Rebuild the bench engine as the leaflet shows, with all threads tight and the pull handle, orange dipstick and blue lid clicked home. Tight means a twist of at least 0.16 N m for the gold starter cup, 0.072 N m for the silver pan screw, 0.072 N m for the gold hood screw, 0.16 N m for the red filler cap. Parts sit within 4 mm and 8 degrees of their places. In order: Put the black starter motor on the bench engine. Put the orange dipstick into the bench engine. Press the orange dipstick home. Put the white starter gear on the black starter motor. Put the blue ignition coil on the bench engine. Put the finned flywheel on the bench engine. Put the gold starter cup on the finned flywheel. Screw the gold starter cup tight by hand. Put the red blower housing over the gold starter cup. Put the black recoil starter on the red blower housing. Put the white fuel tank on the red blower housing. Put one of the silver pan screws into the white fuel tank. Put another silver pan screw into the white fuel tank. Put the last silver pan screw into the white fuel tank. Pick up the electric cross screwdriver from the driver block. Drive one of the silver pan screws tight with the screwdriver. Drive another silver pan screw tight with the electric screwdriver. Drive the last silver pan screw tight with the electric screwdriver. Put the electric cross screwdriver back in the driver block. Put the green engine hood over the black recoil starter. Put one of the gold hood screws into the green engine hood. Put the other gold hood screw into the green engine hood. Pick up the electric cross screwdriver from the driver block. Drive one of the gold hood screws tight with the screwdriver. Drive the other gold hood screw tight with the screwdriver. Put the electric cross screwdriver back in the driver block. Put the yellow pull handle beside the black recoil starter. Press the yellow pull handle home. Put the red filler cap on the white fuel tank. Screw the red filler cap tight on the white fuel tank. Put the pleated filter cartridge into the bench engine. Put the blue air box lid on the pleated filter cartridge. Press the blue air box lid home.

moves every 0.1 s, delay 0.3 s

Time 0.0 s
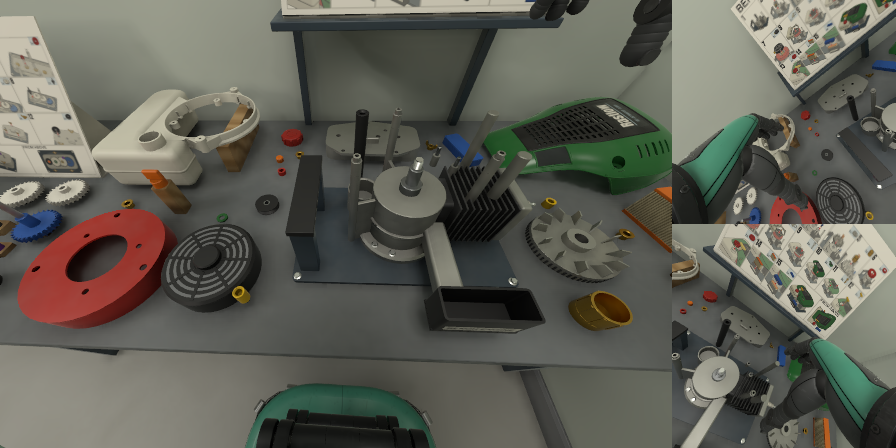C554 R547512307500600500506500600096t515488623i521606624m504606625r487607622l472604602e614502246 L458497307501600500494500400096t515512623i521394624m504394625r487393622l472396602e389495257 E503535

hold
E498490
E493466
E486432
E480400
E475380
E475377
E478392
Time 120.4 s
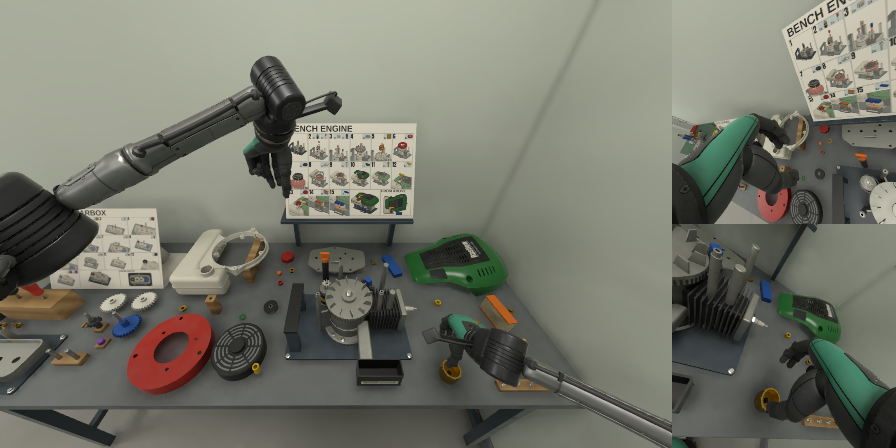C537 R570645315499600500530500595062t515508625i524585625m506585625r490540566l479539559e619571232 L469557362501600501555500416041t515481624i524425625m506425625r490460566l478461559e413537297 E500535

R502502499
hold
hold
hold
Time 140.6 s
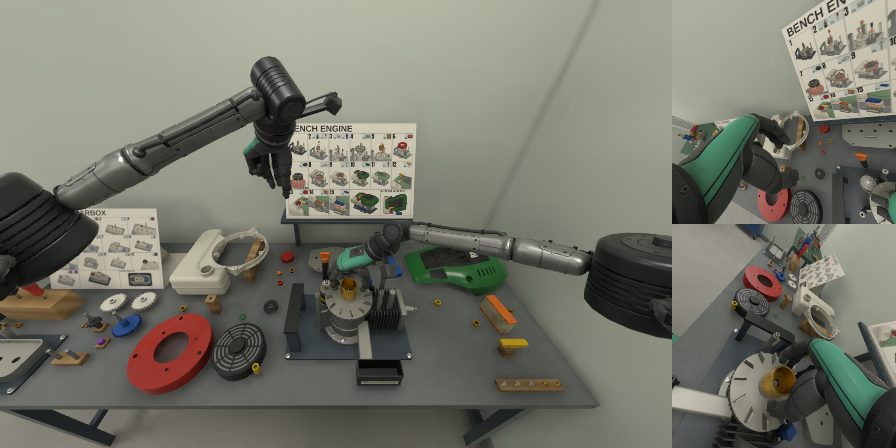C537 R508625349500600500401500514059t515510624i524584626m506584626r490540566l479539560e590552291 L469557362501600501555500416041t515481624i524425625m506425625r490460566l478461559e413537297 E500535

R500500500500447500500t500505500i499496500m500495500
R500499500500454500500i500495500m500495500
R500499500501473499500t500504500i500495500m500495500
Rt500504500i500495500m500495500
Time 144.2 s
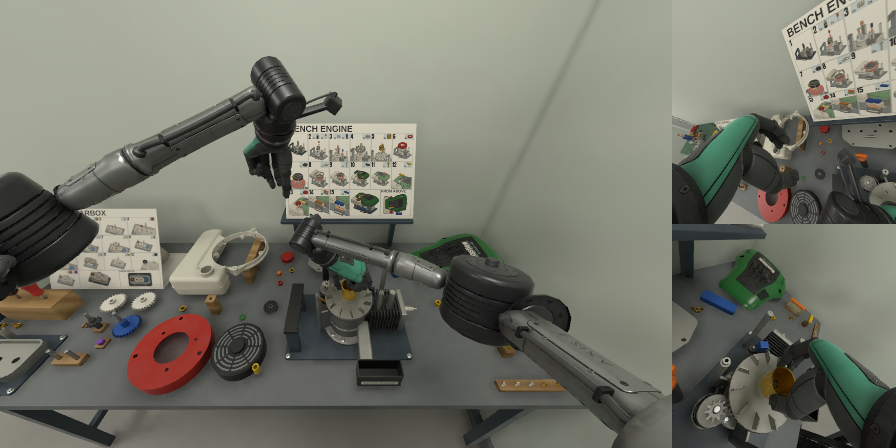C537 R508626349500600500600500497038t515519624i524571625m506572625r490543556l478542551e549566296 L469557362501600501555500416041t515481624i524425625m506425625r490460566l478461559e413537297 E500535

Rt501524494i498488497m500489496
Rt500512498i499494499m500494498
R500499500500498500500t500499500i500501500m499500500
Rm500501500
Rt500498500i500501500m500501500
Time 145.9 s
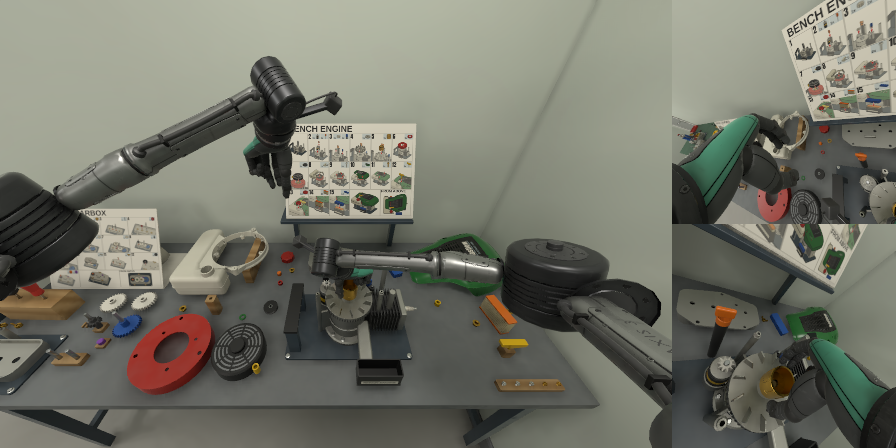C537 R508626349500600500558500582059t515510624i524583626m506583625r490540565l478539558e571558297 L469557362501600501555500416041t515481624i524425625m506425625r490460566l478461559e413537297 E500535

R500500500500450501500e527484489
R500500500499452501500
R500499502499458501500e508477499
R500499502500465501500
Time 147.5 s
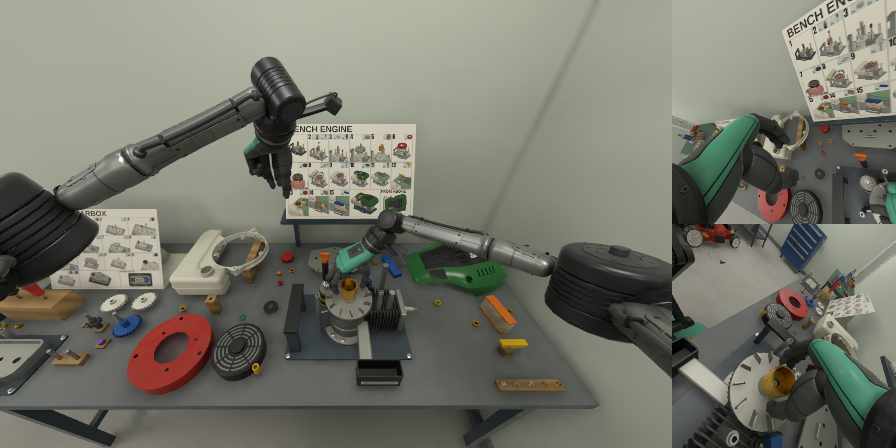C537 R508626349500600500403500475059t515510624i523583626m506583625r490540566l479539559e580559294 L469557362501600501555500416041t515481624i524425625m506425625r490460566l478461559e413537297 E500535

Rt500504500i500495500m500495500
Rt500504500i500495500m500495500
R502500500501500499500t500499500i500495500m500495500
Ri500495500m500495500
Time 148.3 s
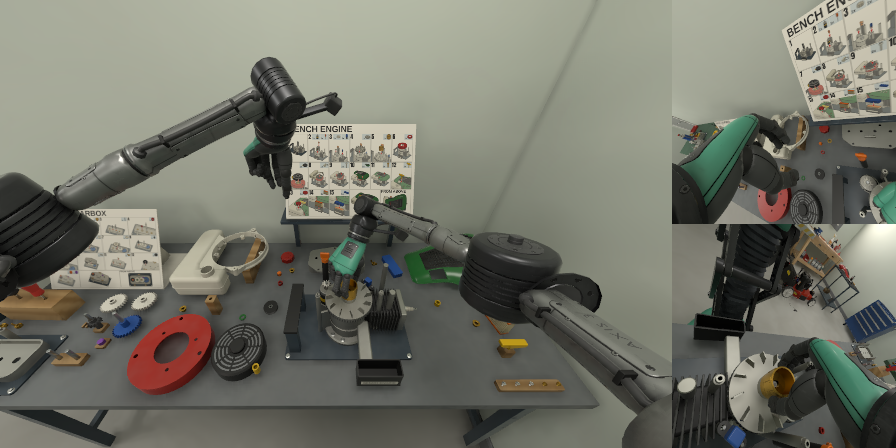C537 R508626349500600500440500420043t515516624i523574626m507574626r490540566l479539559e555558299 L469557362501600501555500416041t515481624i524425625m506425625r490460566l478461559e413537297 E500535

R501501500501545499500m499487496r500500497l501500497
R501501500501554500500t502526494i499486497m500486496r500500497e564502483
R501501500501556501500l501500497
R501500500500551501500i498486497r500500497e544490483
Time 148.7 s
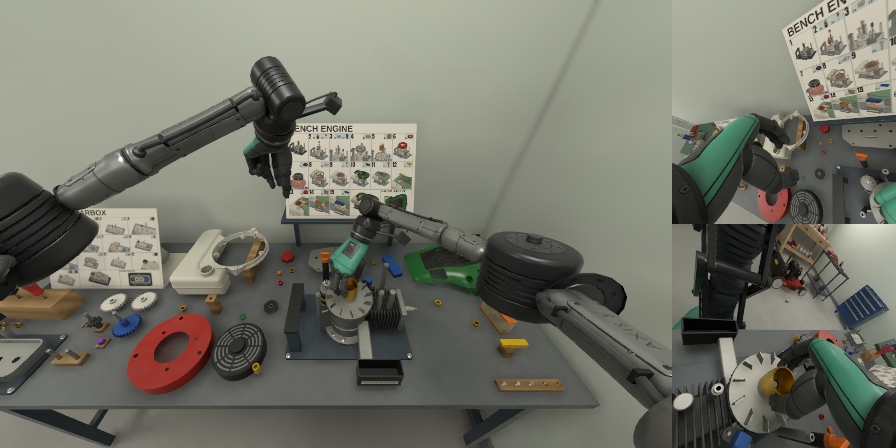C537 R508626349501600500425500434039t515518624i524572625m506573625r490540564l479539558e564558299 L469557362501600501555500416041t515481624i524425625m506425625r490460566l478461559e414537297 E500535

R501501500500545500500t504525494l500500498
R501501501500541500500m499485495r500501497l500500498
R501501500501538500500
R502501499501536500500
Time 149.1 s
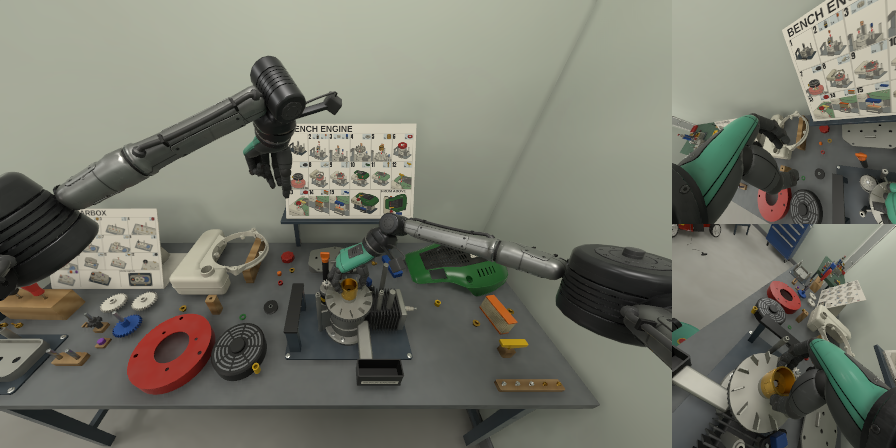C537 R508626349501600500400501496038t514519624i524572625m507573625r490540561l479539555e586557292 L469557362501600501555500416041t515481624i524425625m506425625r490460566l478461559e413537297 E500535

R502501499500536500500r500501498l500501499
R501501499500539499500
R501501499500542499500
R501501499501545499500r499501499l500501499
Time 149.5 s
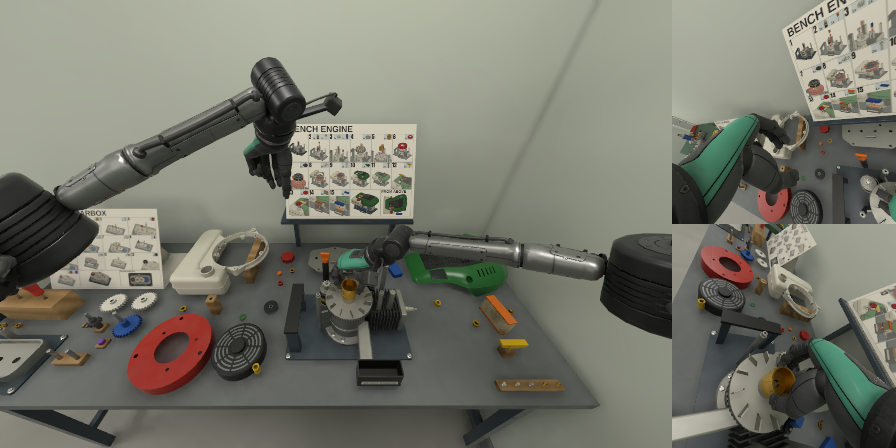C537 R508626349500600500417500556038t515519624i524572625m507573625r490541558l479539553e593551290 L469557362501600501555500416041t515481624i524425625m506425625r490460566l478461559e413537297 E500535

R501500499501550499500
R501500500501555499500e469517512
R501500500500557499500
R501500499500557499500
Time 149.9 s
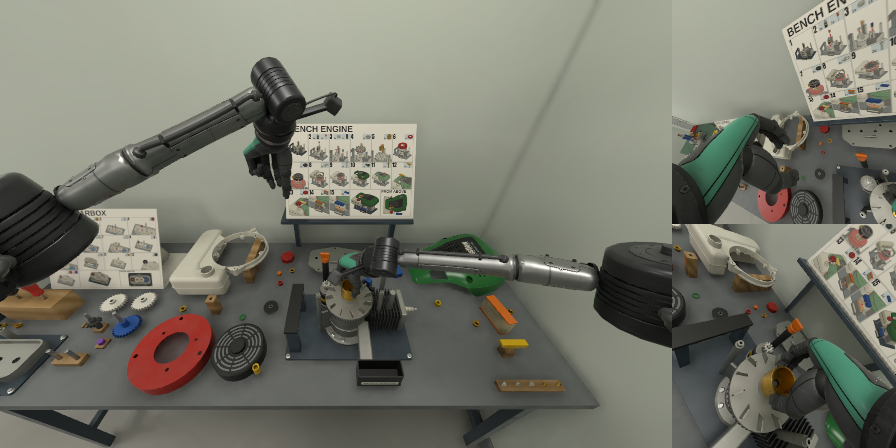C537 R508626349500600499455501589038t515519624i524572625m507573625r490541557l479540552e591555289 L469557362501600501555500416041t515481624i524425625m506425625r490460566l478461559e413537297 E500535

R501500499500557499500e452515510
R501499500500556499500
R501499500500556499500
R501499499500556499500e449509500
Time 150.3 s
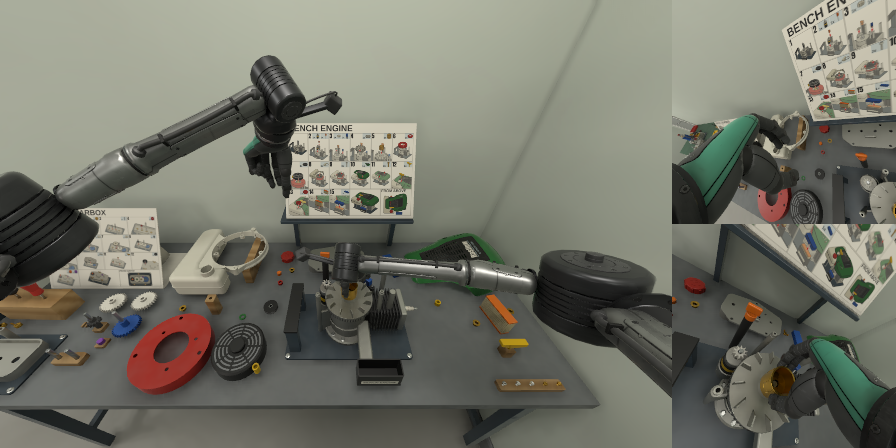C537 R508626349499600500541501591039t516519624i524572626m507572625r490542556l478541551e577562294 L469557362501600501555500416041t515481624i524425625m506425625r490460566l478461559e414537297 E500535

R500499499500556499500t501527493m499487496r500501499l500501500e450498501
R500499499500547499500e459488503
R500499500501526499500
hold
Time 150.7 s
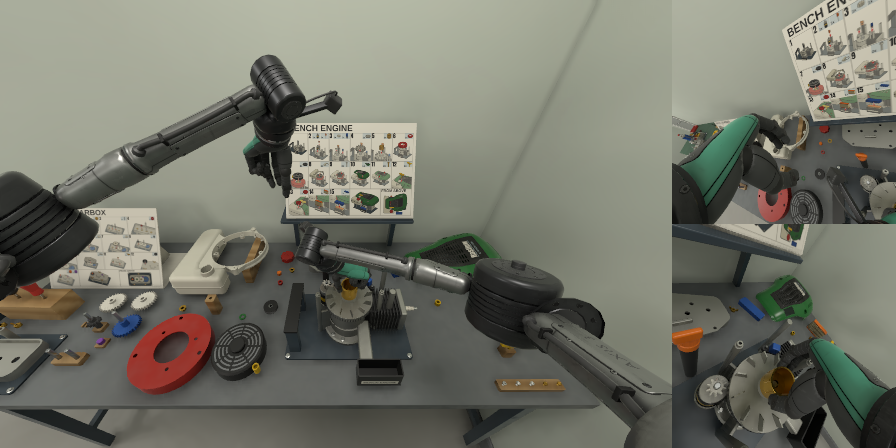C537 R508626349499600500591501541039t516518625i524571625m507572625r490542556l478541551e556567296 L469557362501600501555500416041t515481624i524425625m506425625r490460566l478461559e414537297 E500535

R501499499500501500500
hold
hold
R500499499500499500500t501516497i499492498m500492498
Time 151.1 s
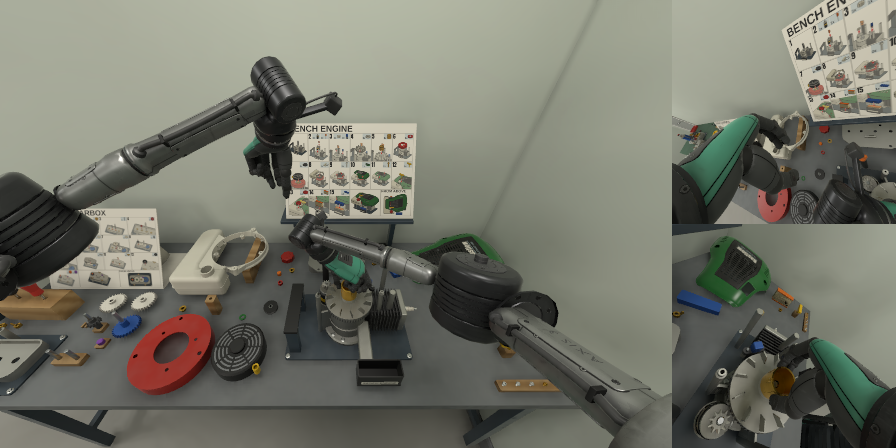C537 R508626349500600500599500488038t515519624i524572626m506572626r490543556l478542551e545565296 L469557362501600501555500416041t515481624i524425625m506425625r490460566l478461559e414537297 E500535

Rt500503500i500499500m500498500
R500499499500499500500t500499500i500501500m500501500
R500499500500499500500t500499500i500501500m500501500
Rt500499500i500502500m500502500
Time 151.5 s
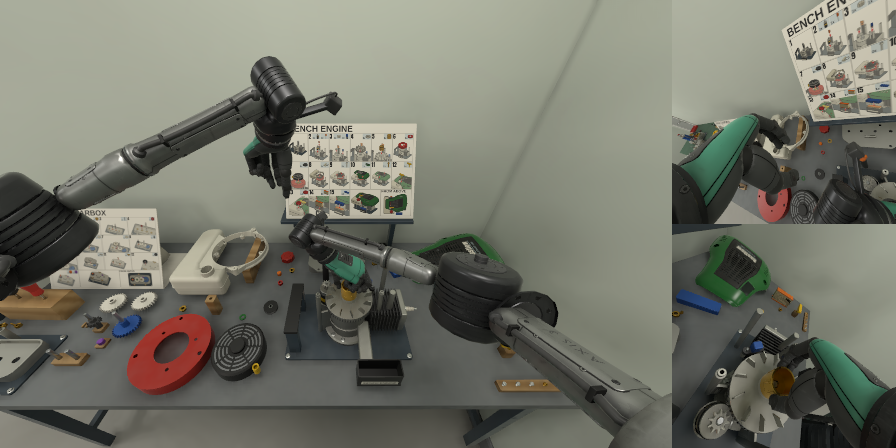C537 R508626349500600500599500488039t515518625i524572626m506572626r490543556l478542551e545565296 L469557362501600501555500416041t515481624i524425625m506425625r490460566l478461559e413537297 E500535

R500500500500496500500t500498500i500502500m500502500
R500500500500478500500t499494500i500508500m500507500r500498502l500499502
R501500500500460500500t500493499i500509499m500509499r500499504e535494504
R501499499500450500500t500495499r500497505l501498506
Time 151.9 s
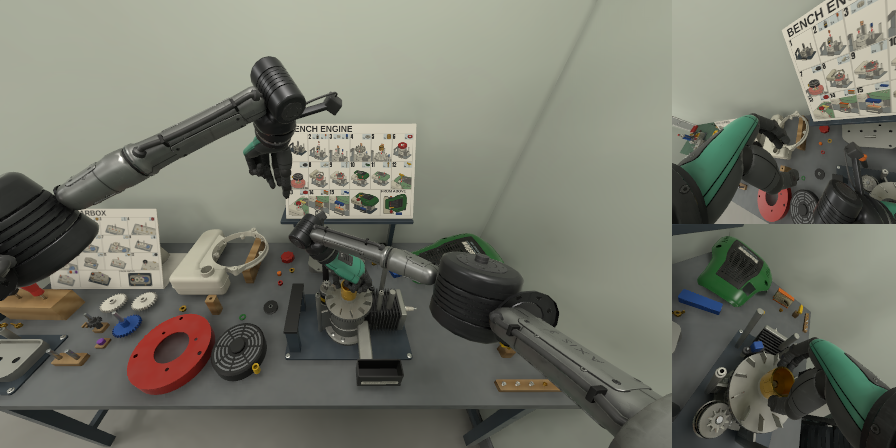C537 R508626349500600500599500489043t515516625i524574626m506574626r490543556l478542551e545565297 L469557362501600501555500416041t515481624i524425625m506425625r490460566l478461559e413537297 E500535

R501500499500448500500t500498500i500503500r500499506l501499503
R500500499500448500500m500501500r500500504l501498504e544487499
R499500499499449501500r500500504l501499503
R499500499499449501500t500501500r500500502e543484494
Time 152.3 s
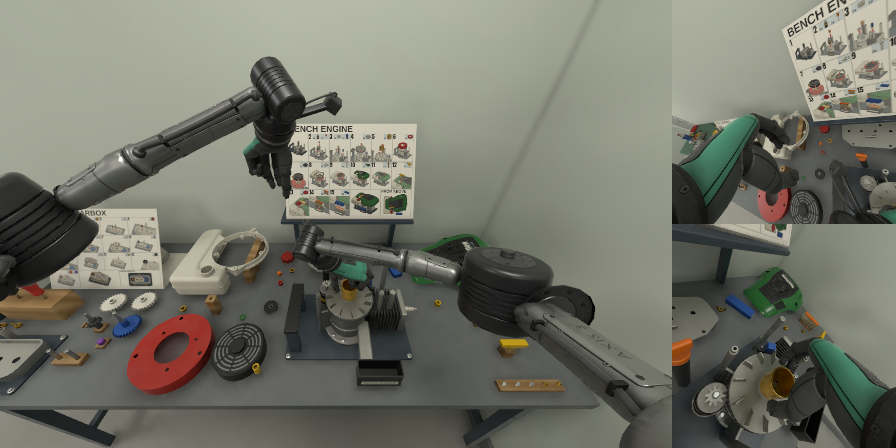C537 R508626349500600500593500537058t515510624i524583625m506583625r490541559l478541554e557563298 L469557362501600501555500416041t515481624i524425625m506425625r490460566l478461559e413537297 E500535

R500500499499449501500r500500502
R500499500500449501500l500500501e538485489
R500499500500448501500r500500501
R500499500500448501500
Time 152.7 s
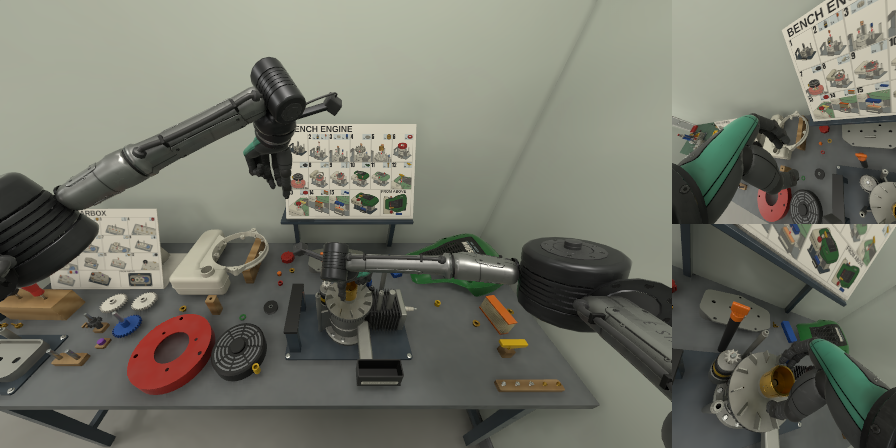C537 R508627349500600500541500591059t515509625i524583626m506584625r490540564l479539558e575557296 L469557362501600501555500416041t515481624i524425625m506425625r490460566l478461559e413537297 E500535

R500500500499450501500e519480493
R500499501500458501500e507475500
R499498502500466501500
R500499502499470501500
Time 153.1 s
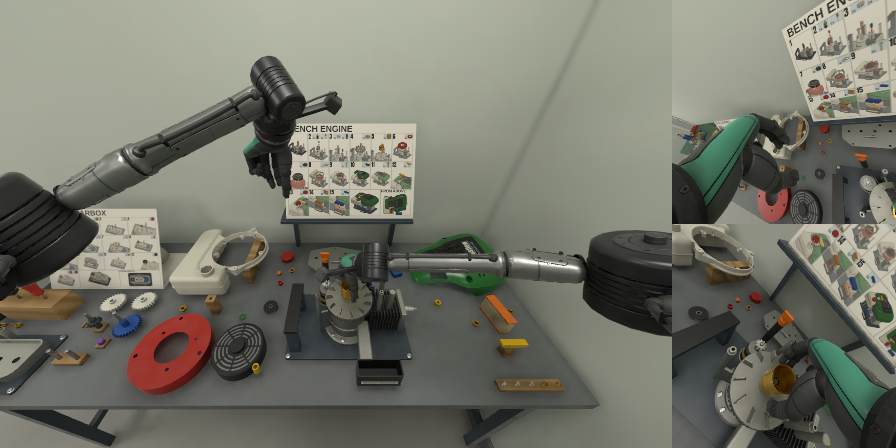C537 R508627348501600499467501594058t515510624i524583626m506584625r490540566l478539559e590551291 L469557362501600501555500416041t515481624i524425625m506425625r490460566l478461559e413537297 E500535

R500499502500471501500
R500499501500471501500
R500499500500470500500e499527497
R500499500500468500500e495537496
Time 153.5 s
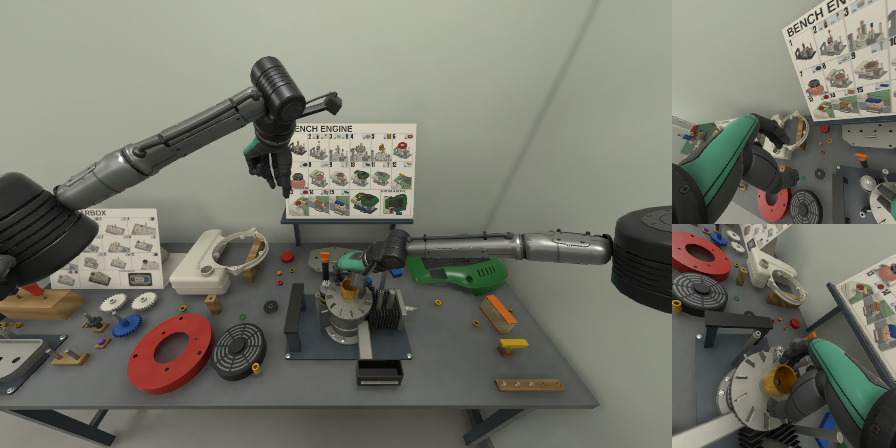C537 R508627348501600500426501567058t515510624i524583626m506584625r490540566l478539559e591543292 L469557362501600501555500416041t515481624i524425625m506425625r490460566l478461559e413537297 E500535

R501500500500461500500
R500500500500453501500
R499500499500448501500
R499500500500447500500t500503500i500497500m500497500
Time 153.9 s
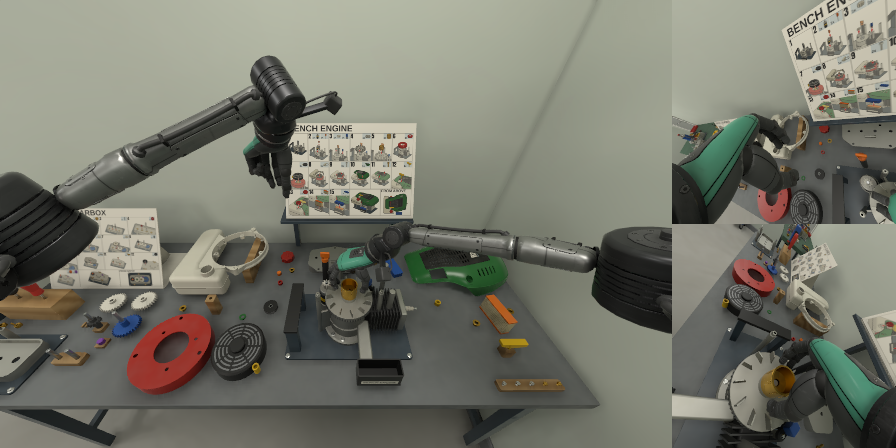C537 R508626349501600500403501525058t515510624i524583626m506584625r490540566l478539559e590552291 L469557362501600501555500416041t515481624i524425625m506425625r490460566l478461559e413537297 E500535

R500499500500448500500t500505500i500495500m500495500
R500499500500451500500m500495500
R500498500500469499500t500504500i500495500m500495500
R500499500t500504500i500495500m500495500
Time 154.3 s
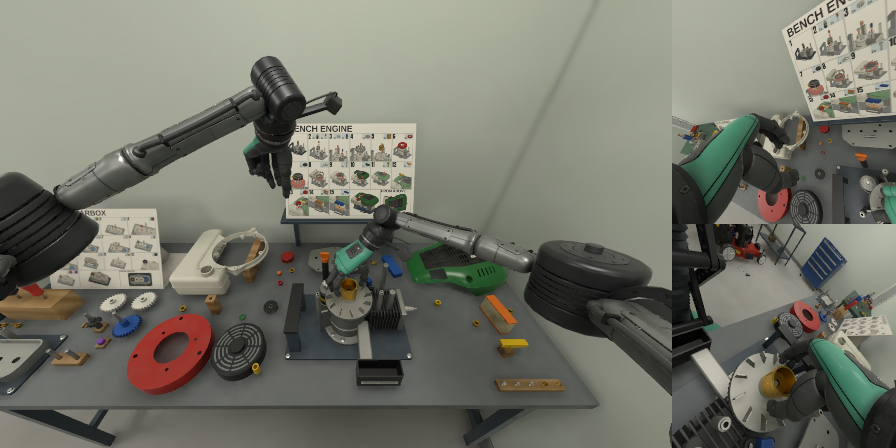C537 R508626349500600500411500455058t515511624i524583626m506583625r490540566l478539559e573559296 L469557362501600501555500416041t515481624i524425625m506425625r490460566l478461559e413537297 E500535

Rt500504500i500494500m500495500
Rt500499500i500494500m500495500
Ri500494500m500495500
Rt500501500i500499500m500499500
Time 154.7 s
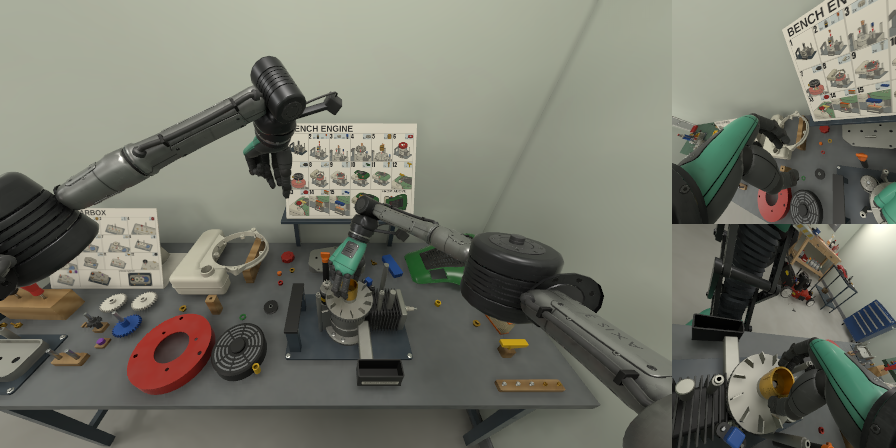C537 R508626348499600499440499420046t515516624i524576626m506577625r490540566l478539559e555558299 L469557362501600501555500416041t515481624i524425625m506425625r490460566l478461559e414537297 E500535

R501500501501501500500t501511499i499495499m500496499r500500499l500500499
Rt501521496i498491497m500492497r500500497l501501498
Rt502527494i498487497m500487496l501501497
Rt502524494i498486496r500500497
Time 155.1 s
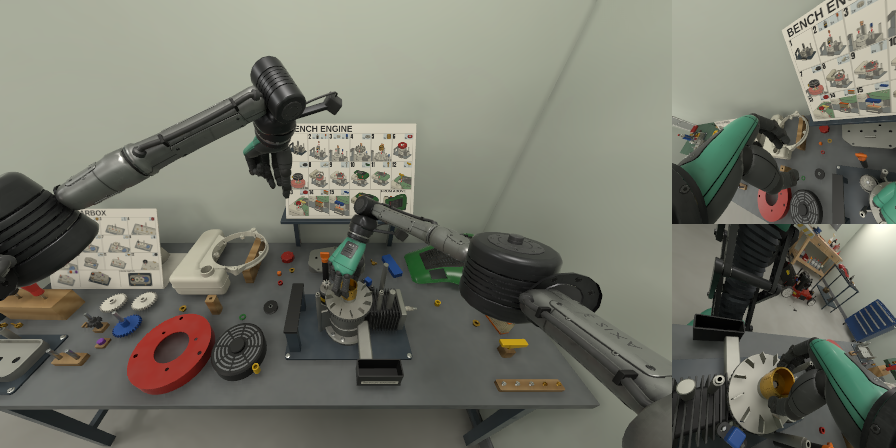C537 R508626348500600499440500420042t515515624i524572626m506573626r490540566l478539559e555558299 L469557362501600501555500416041t515481624i524425625m506425625r490460566l478461559e413537297 E500535

Rt502525494i498484497m500485496r500500497l501500498
R500500500500505500500m500485495l500500498
R500501500500512500500r500500497l500500498
R501501500500527500500i498485496m499486495l500500498e539500496
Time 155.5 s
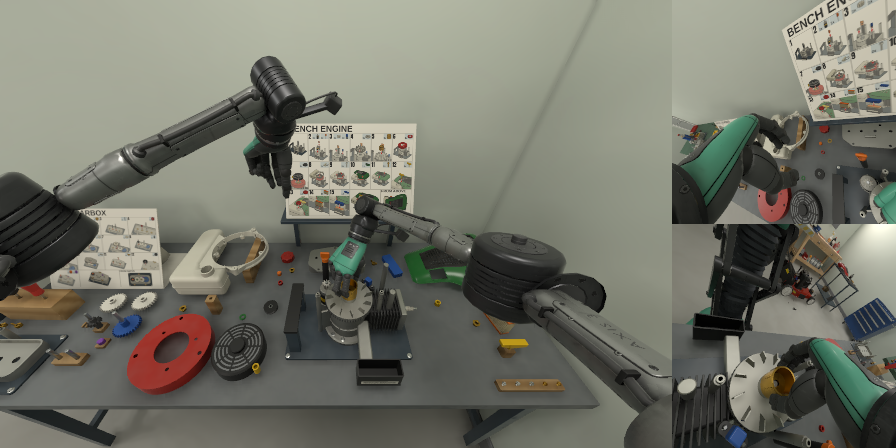C537 R508626349500600500439500421038t515519624i524572625m506573625r490540563l479540557e556558299 L469557362501600501555500416041t515481624i524425625m506425625r490460566l478461559e413537297 E500535

R501501500500542499500r500501497l500501498
R501501500500550500500
R501501500500551500500e553497482
R501501500500549500500m500487496r500501498l500501498
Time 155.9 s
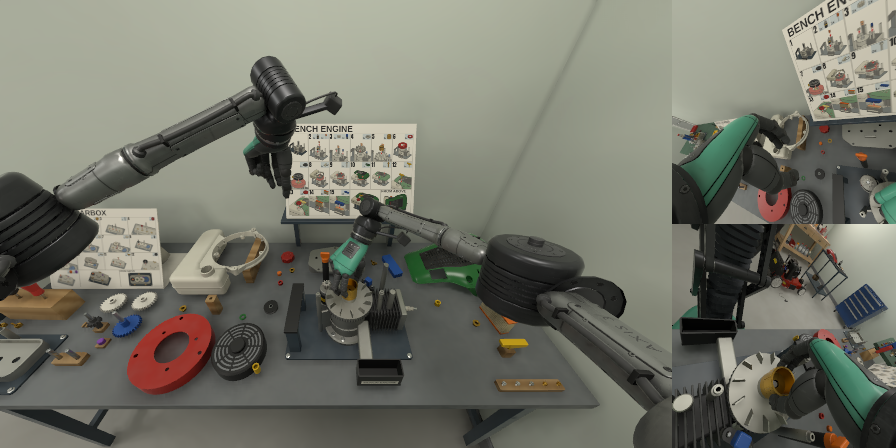C537 R508626349500600500425500434038t515519624i524571626m506572625r490540560l479540554e564559299 L469557362501600501555500416041t515481624i524425625m506425625r490460566l478461559e414537297 E500535

R501501500501547500500
R501501500501543501500e525483491
R502501500500537501500r500501499
R502501500500534500500e509489497
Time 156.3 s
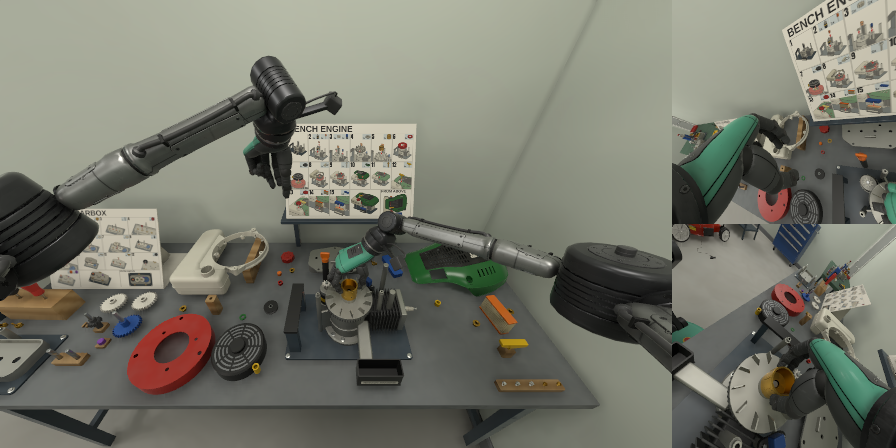C537 R508626349501600500400501499038t514519624i524571626m506572625r490541557l478541552e585557292 L469557362501600501555500416041t515481624i524425625m506425625r490460566l478461559e413537297 E500535

R502501499500535499500
R502501499500536500500
R502501499500537500500
R502501499500542499500
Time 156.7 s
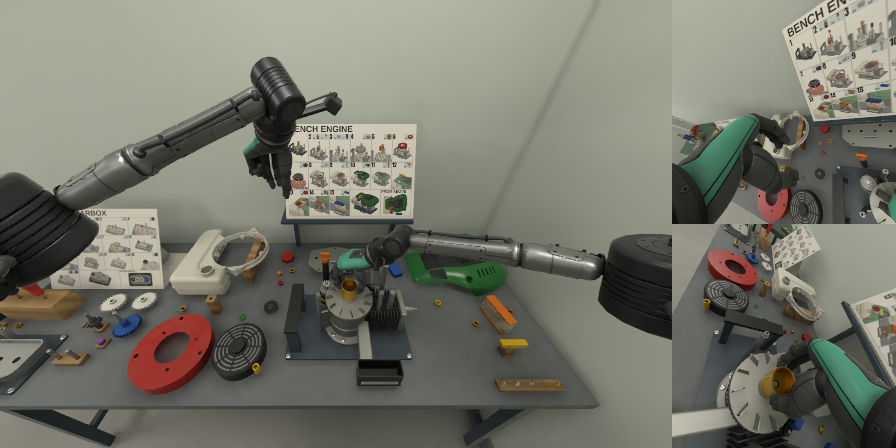C537 R508626349500600500415500552038t514519624i524571626m506572625r490542556l478541551e593551290 L469557362501600501555500416041t515481624i524425625m506425625r490460566l478461559e414537297 E500535

R502501500500548499500
R502501500500551499500e475516510
R501501499501551499500
R501500499501551499500e462513513
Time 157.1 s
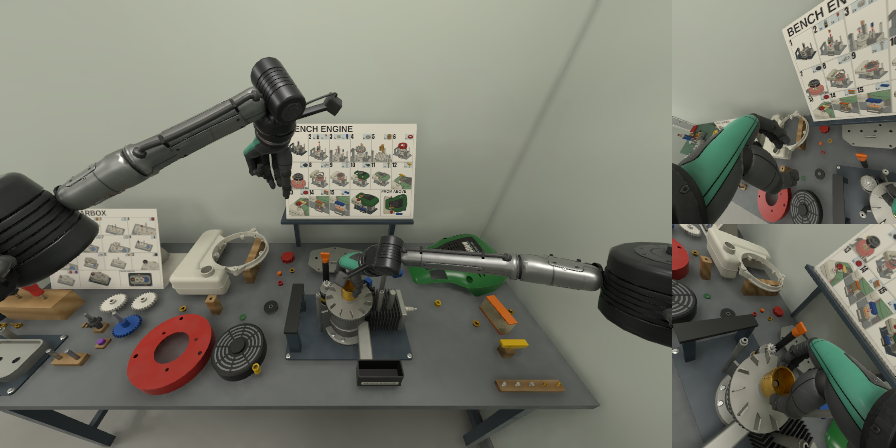C537 R508626349500600499455500589038t514519624i524571626m506573625r490542556l478541551e592555289 L469557362501600501555500416041t515481624i524425625m506425625r490460566l478461559e414537297 E500535

R502500499500551499500
R501500499499551499500
R501500499500549499500
R501500499500538499500e465508504
